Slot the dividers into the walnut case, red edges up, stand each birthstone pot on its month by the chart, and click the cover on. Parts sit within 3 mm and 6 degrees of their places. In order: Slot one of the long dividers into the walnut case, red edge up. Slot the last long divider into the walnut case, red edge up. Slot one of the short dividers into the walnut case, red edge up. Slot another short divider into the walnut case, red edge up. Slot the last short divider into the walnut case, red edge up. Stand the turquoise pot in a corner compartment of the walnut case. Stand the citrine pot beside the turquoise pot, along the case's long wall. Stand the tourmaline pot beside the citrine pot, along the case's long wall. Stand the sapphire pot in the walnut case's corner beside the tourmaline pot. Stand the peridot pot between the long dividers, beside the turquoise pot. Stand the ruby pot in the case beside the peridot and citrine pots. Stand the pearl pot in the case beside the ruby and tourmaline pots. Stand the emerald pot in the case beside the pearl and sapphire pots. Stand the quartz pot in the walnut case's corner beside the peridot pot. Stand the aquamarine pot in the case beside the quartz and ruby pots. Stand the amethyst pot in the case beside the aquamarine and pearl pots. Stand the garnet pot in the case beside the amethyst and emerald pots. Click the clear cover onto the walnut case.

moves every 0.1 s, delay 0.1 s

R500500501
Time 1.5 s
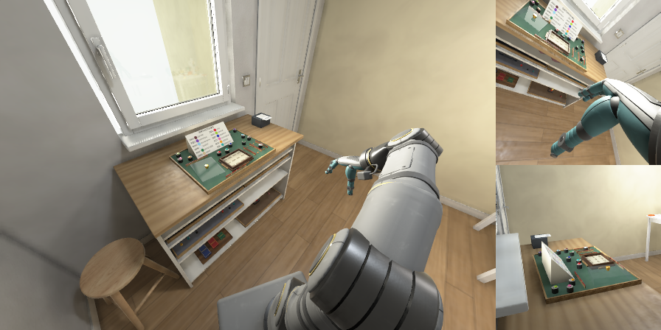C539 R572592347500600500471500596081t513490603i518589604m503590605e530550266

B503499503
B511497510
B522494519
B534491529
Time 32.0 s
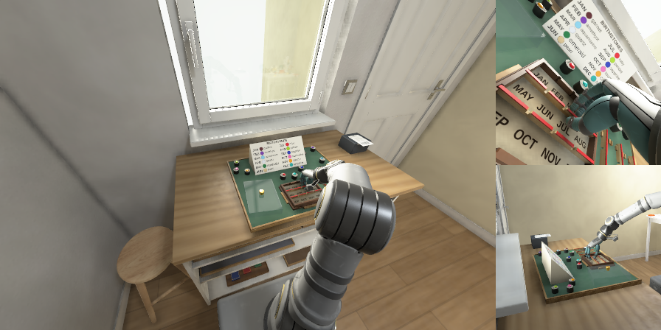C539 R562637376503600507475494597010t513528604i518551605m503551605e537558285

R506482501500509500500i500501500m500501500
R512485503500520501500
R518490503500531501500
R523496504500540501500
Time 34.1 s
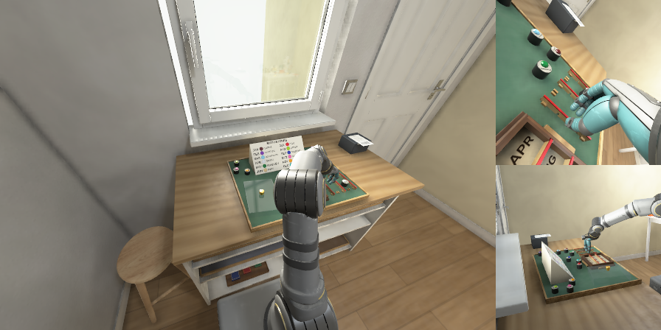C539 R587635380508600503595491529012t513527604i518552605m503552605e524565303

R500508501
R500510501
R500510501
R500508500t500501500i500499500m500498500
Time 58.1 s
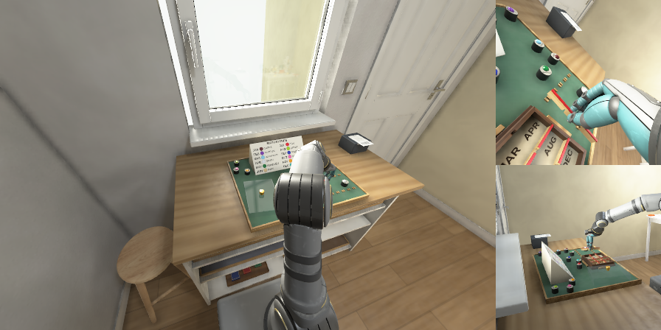C539 R575628376506600508595492529000t513534605i518545605m503544606e522559290

R477507492
R489507497
hold
R499502500
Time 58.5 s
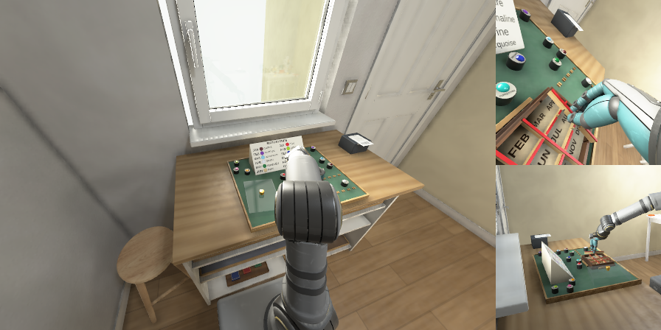C539 R568630373507599508595491529000t513534605i518545605m503544606e521558288

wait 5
R501500501
hold
hold
hold
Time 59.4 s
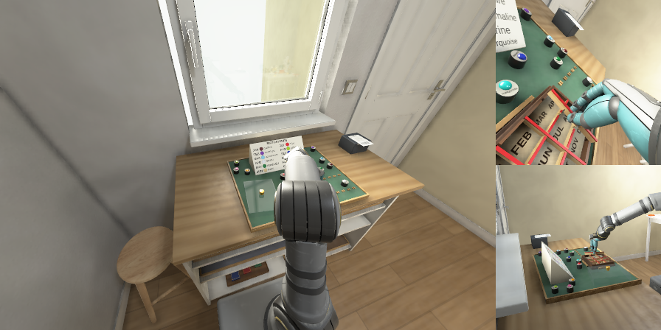C539 R568630373507599508595491529000t513534605i518545605m503544606e521559288

R500500500
R500501500500498500500
R499502500499496501500
R499502500498494501500
R500503500498493501500
R500504501
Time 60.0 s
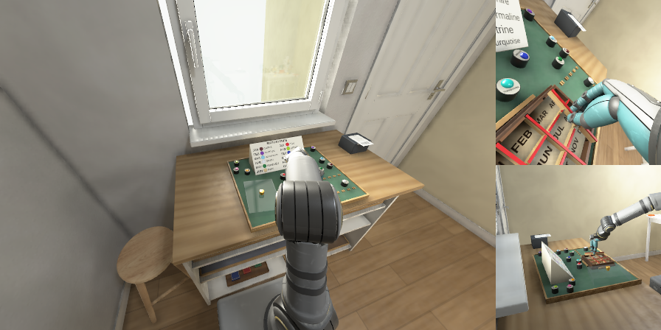C539 R567631373506600507594492533000t513534605i518545605m503544606e522558287

R500504501
R501504501
R502503501
R503503501
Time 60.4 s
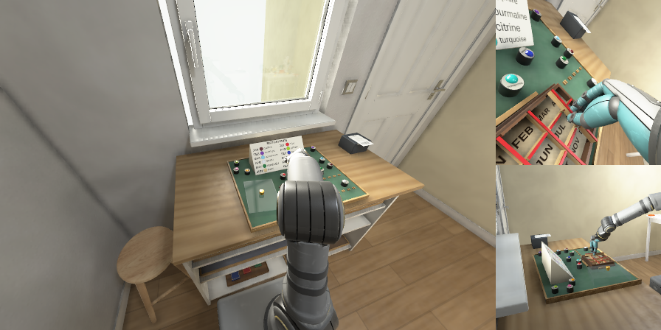C539 R567632373505600507593493536000t513534605i518545605m503544606e522558288

R503502501
R502502499
R500502498
hold
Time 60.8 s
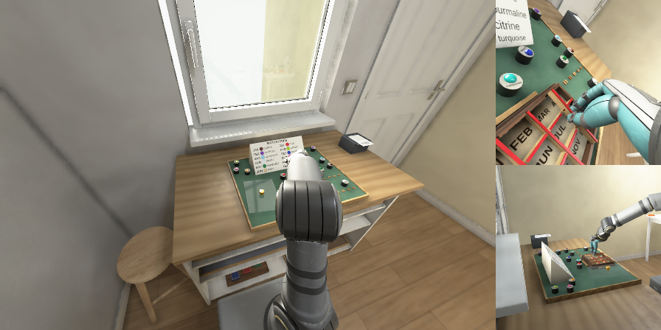C539 R568633373505600507593493536000t513534605i518545605m503544606e522558288

hold
hold
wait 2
R500500499499499500500
R500500499498499500500
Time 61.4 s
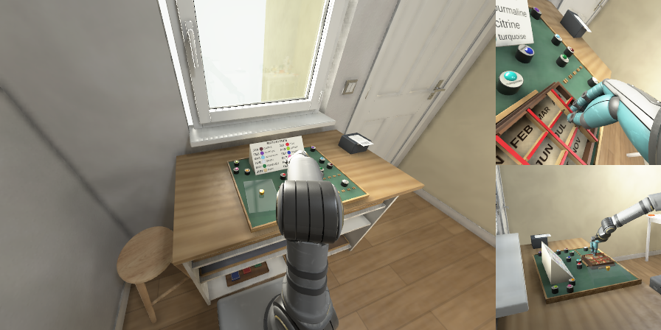C539 R568633372505600507593493536000t513534605i518545605m503544606e522558288

R500501499497499500500
R500502500496499499500
R500503500495500499500
R501503501495500499500
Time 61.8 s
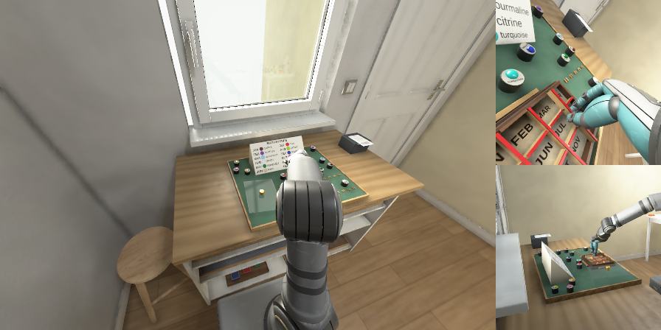C539 R568634372505600504592494538000t513534605i518545605m503544606e521559289

Rt499511496i499492496
hold
hold
R500500499
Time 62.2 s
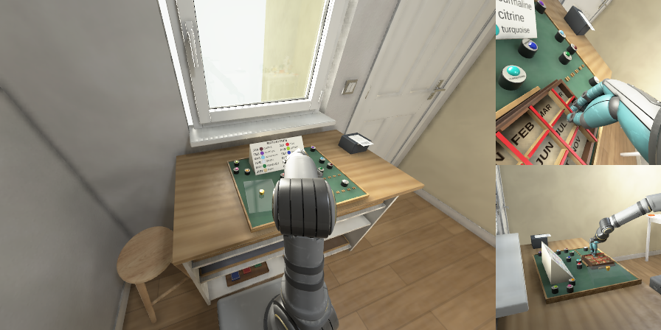C539 R568634372506600500592494538000t513534605i518545605m503544606e521559290

hold
hold
R501501500
R500503500
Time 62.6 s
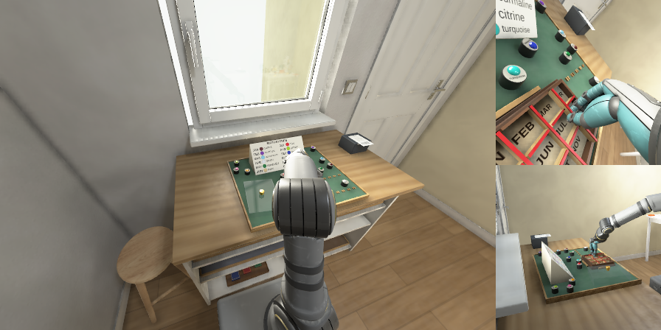C539 R568634372506600500592494538000t513534605i518545605m503544606e521559290

R500505500
R500506500
R501505500
R501505500t499509497i500494498m500496498
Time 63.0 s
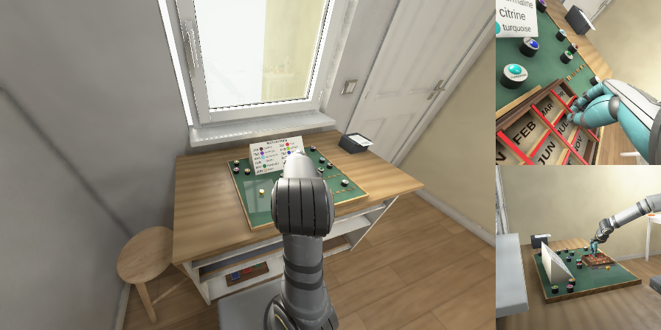C539 R568635373506600500592494538000t513534605i518545605m503544606e520560291

Rt500503499i500498499m500498499
R500502500t500499500i500501500m500501500
Rt500499500i500501500m500501500
Rt500498500i500502500m500502500
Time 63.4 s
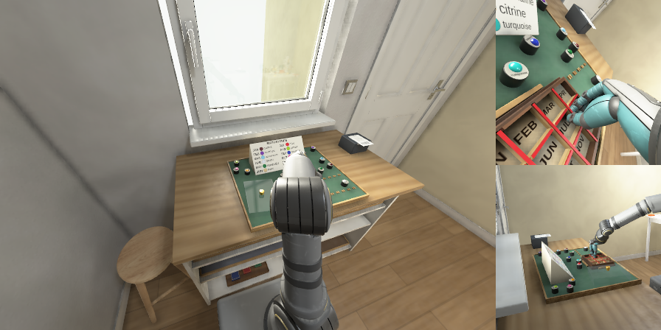C539 R568637372506600500592494538001t513532605i518547605m503546606e520560291

Rt500498500i500502500m500503500
Rt500495500i500506500m500507500
Ri500505500m500506499
Ri500502500m500503499
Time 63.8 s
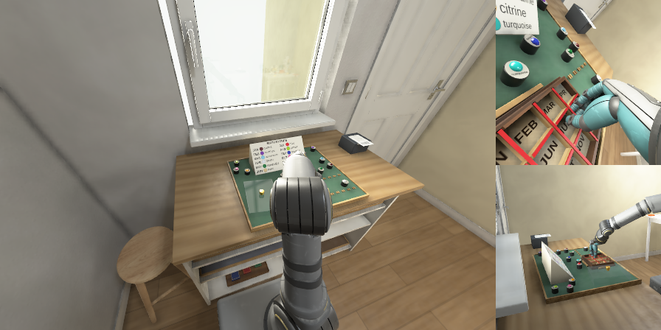C539 R568637373506600500592494538010t513528605i518552605m503551606e520560291

hold
R500499500
R500495500t499500500
R500490500
R500484501500499500500
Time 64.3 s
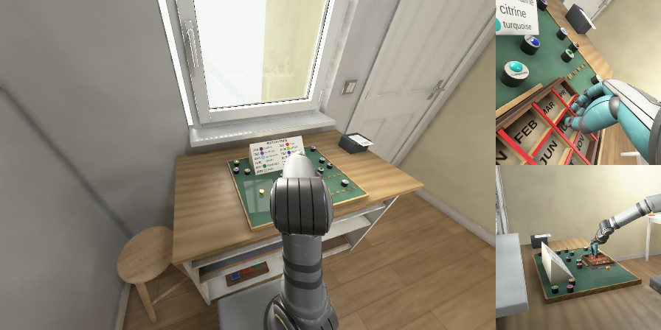C539 R568636372506600500592494538012t513527605i518551605m503552605e520560291

R499481504500497500500t500498500i500502501m500502500
R495484511500490500500t500492500i500508501m500507500
R490490519500482501500t500488499i500512500m500512500
R482495531500471501500
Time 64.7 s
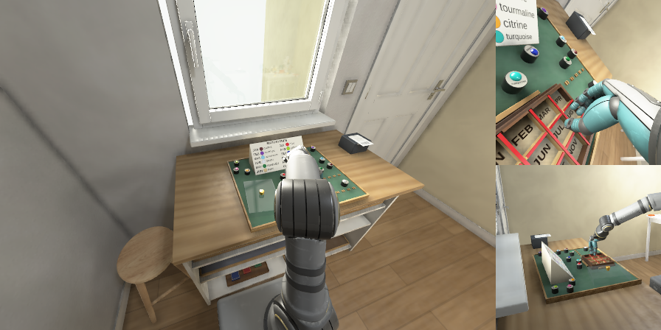C539 R567631374506600500590494543021t512523605i518556606m503556605e521559289

R477498541500463502500
R475499545500459502500t500497500
R476500544500460502500
R481502535501468502500
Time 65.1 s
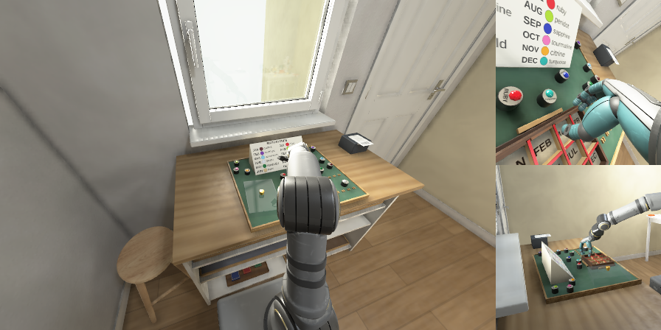C539 R560631386503600501568497573036t512515604i518564605m503564605e523560292

R487504526501477501500
R493504515501486501500
hold
hold
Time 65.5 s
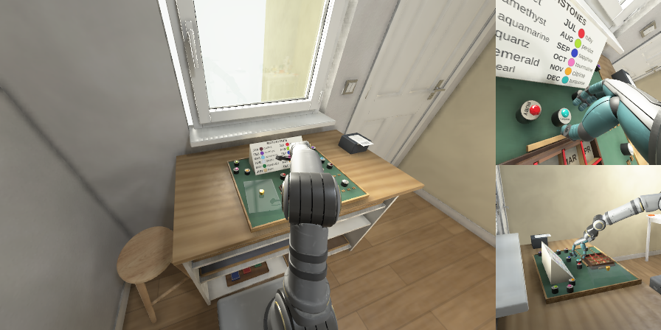C539 R556632394502600502547497588037t512514604i518564605m503564605e526562296

hold
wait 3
R499500500
hold
R499501500
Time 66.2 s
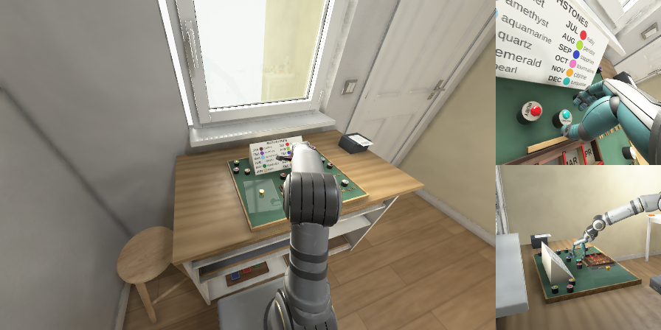C539 R555632394501600503547497588037t512514604i518564605m503564605e526562296

hold
hold
R500500500
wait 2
R500503501
R500506501
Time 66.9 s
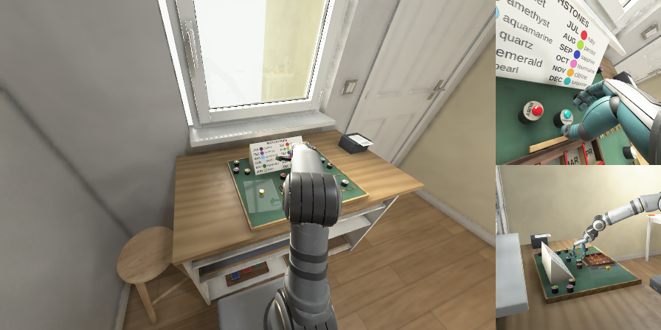C539 R555632394501600503547497588037t512514604i518564605m503564605e526562296

R501510501
R501512501
R501511501
R500510500t500504500i500497500m500497500
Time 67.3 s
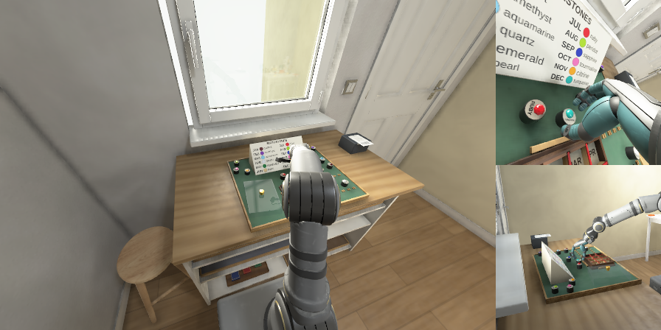C539 R555634394501600503547497588037t512514604i518564605m503564605e526562297

Rt500506500i500495500m500495500
Rm500495500
Rt500505500i500495500m500495500
Rt500504500i500495500m500495500
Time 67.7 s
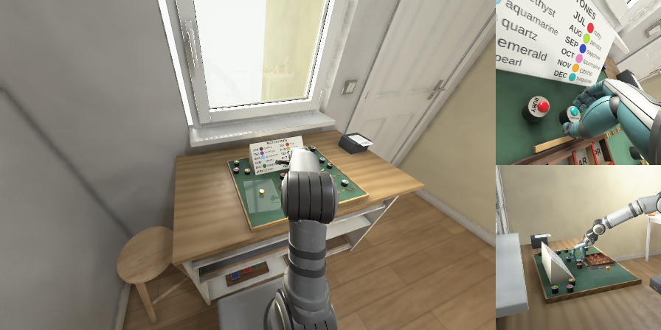C539 R555637394501600503547497588028t512519604i518560605m503560605e526562298

Rt500504500i500495500m500495500
Rt500499500i500501500m500495500
Rt501503499i500498499m500499499
Rt501509498i499494499m500498499
